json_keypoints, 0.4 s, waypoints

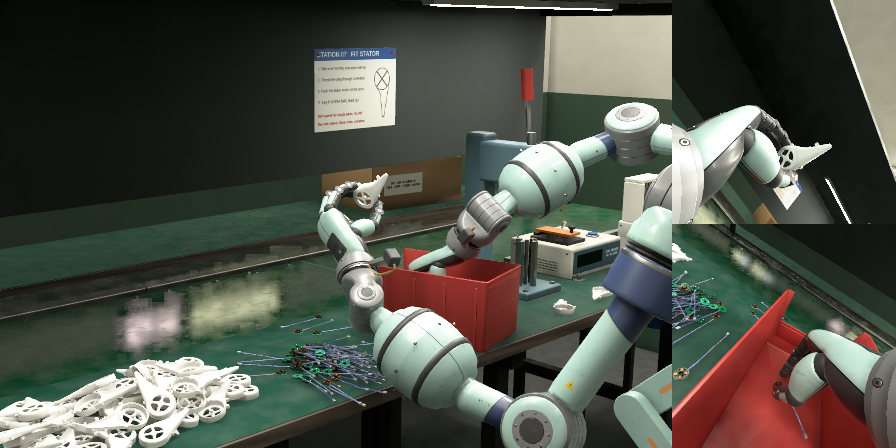R 606 121 30, -3 14 -99, 97 24 0, 7, tips 15 31 124, 15 62 125, 6 44 74, -10 40 66. L 598 285 264, 32 -87 38, -75 -48 -46, 33, tips 14 -19 124, 24 -67 126, 6 -67 126, -10 -43 56. Camera -509 1371 539, 72 -67 -20, -68 -73 0
{"right": {"points": [609.6, 105.0, 148.4, 592.5, 118.0, 29.6, 619.1, 124.6, 29.7], "thumb": [15.3, 30.7, 124.2], "index": [15.4, 62.5, 125.2], "middle": [6.1, 43.6, 74.1], "ring": [-10.1, 40.2, 65.9]}, "left": {"points": [559.9, 388.7, 218.2, 577.8, 271.8, 251.8, 617.7, 297.2, 276.4], "thumb": [14.0, -19.0, 124.4], "index": [23.6, -67.4, 125.5], "middle": [5.9, -67.3, 125.7], "ring": [-10.0, -43.0, 55.8]}}

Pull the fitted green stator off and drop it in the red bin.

{"right": {"points": [586.4, 98.9, 226.8, 569.4, 111.9, 108.0, 595.8, 118.5, 108.0], "thumb": [15.3, 30.4, 124.3], "index": [15.4, 61.8, 125.1], "middle": [5.7, 43.0, 73.6], "ring": [-10.1, 40.2, 66.0]}, "left": {"points": [559.8, 388.7, 218.2, 583.3, 275.4, 255.2, 612.2, 293.7, 273.0], "thumb": [16.0, -37.0, 120.4], "index": [22.4, -59.2, 123.5], "middle": [5.8, -58.2, 122.6], "ring": [-10.0, -43.1, 55.8]}}
